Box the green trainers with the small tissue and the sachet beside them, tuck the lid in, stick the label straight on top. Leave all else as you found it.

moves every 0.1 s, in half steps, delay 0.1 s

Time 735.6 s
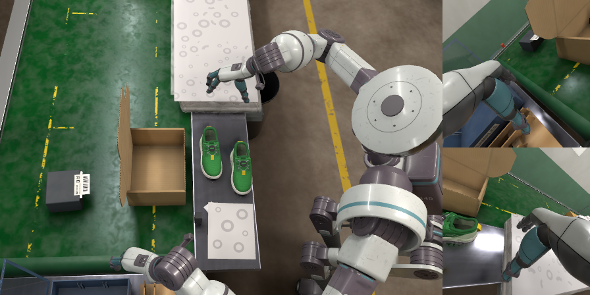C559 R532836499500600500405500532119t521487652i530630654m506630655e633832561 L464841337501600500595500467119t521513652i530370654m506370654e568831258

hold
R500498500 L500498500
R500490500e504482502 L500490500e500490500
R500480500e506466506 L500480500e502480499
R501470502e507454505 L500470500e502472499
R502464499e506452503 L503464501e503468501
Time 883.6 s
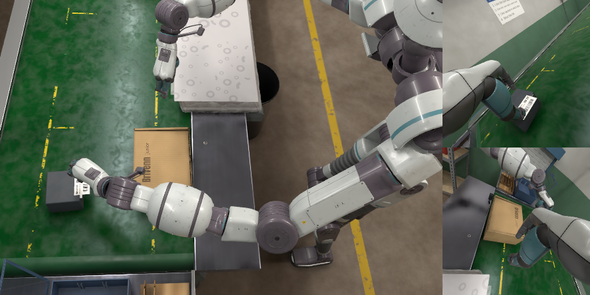C559 R478814488501600504472504404030t521523653i522593655m508555593e569753581 L413839411466591522577540451037t522482653i521402655m509446593e559800356

hold
hold
hold
hold
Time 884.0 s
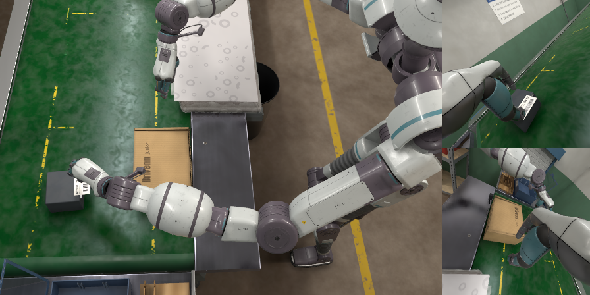C559 R478814488501600504472504404030t521523653i522593655m508555593e569753581 L413838411466591522577540451037t522482653i521402655m509446593e559800356

hold
hold
hold
hold
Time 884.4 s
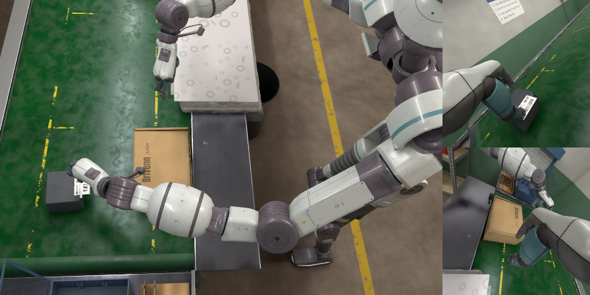C559 R478814488501600504472504404030t521523653i522593655m508555593e569753581 L413838411466591522577540451037t522482653i521402655m509446593e559800356

hold
hold
L498512501
L498524501
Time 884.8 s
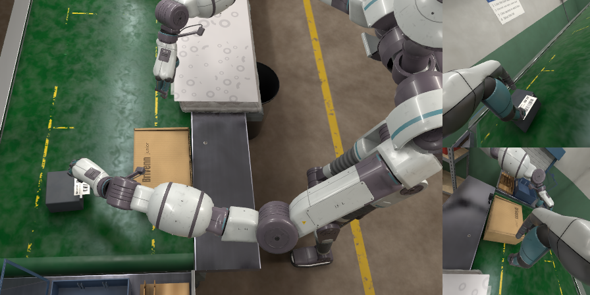C559 R478814488501600504472504404030t521523653i522593655m508555593e569753581 L413838411466591522577540451037t522482653i521402655m509446593e559800356

L498540501
L497548499
L497550499
L497542499501500502500t499498500i500502500
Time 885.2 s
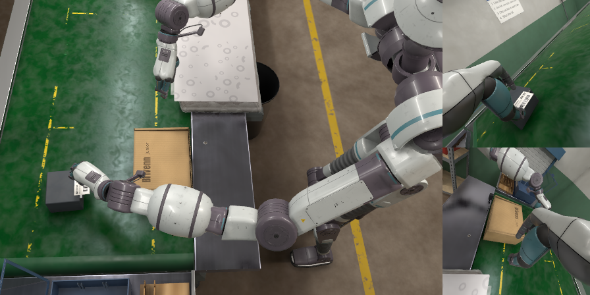C559 R478814488501600504472504404030t521523653i522593655m508555593e569753581 L412846411466592522577540451037t522482653i521402655m509446593e559801359

L498532497504500507500t500496500i501503500
R500500500 L498522492507500512500t500490499i501509499m500500497
L498514485510500517500t500498500i500502500m500499500
L496504481513498522500t500497500i500503500
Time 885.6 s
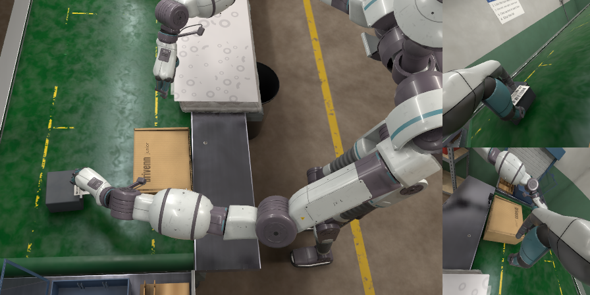C559 R478814488501600504472504404030t521523653i522593655m508555593e569753581 L412853410462589524575545452031t522477653i522406654m509446593e560803361

L499506482514498524500t500498500i500503500m500500502
L502504487514500524500t500495500i501506500
L508502490514500524500t500492500i501508500
L511502491514500524500t500490500i501509500
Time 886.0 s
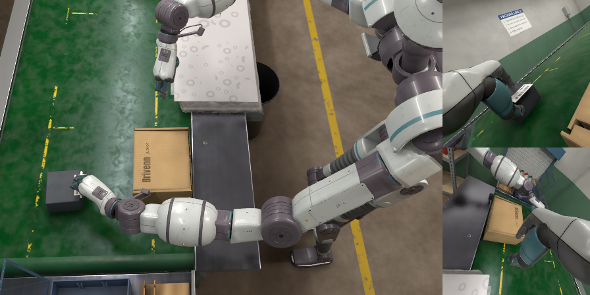C559 R478814487501600504472504404030t521523653i522593655m508555593e569753581 L411853407447578533566562458024t522472653i522412654m509446593e566811365

L516504491514500524500t500489500i501511500
L515502489516500523500t500490500i501510500
L514502492513500518500t500493500i501508500
L509502495507498512500t500493498i501507498m500500498
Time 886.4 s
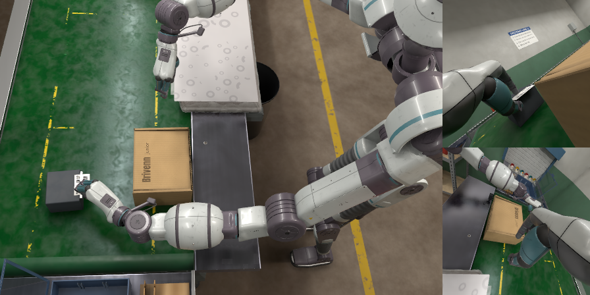C559 R478814488501600503472504404030t521523653i522593655m508555593e569753581 L413853405437566540556575464007t522461653i524423655m509446593e570816371

Lt500501500i500499500m500500499
L502500499501500502500t500499500i500501501
Lt500497499i500502500
L500500500t501486496i502514496m500500496
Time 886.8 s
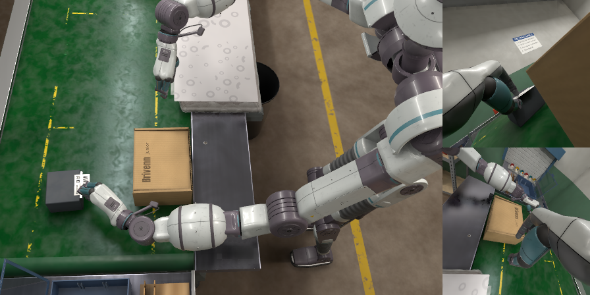C559 R478814488501600503472504404030t521523653i522593655m508555593e569753581 L414853405433561541552579467002t522458653i524426655m509446592e572818373

Lt500499500i500501500m500500501
Lt500503501
Lt501494498i502509497m499500500
Lt502482493i504520492m500501496
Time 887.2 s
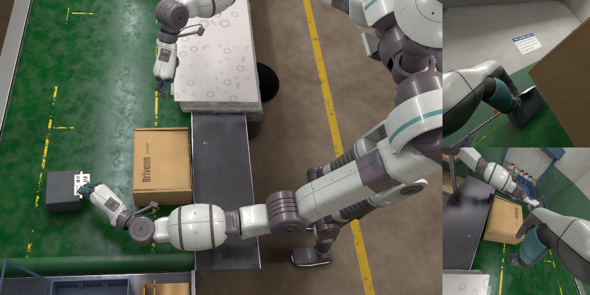C559 R478814488501600504472504404030t521523653i522593655m508555593e569753581 L414853405433561542552579467000t522454652i524429654m509446592e572818373

Lt501486495i502514494
Li502514494m501500496
Lt501488496i502517493m500500496
Lt502485494i504520491m500500496
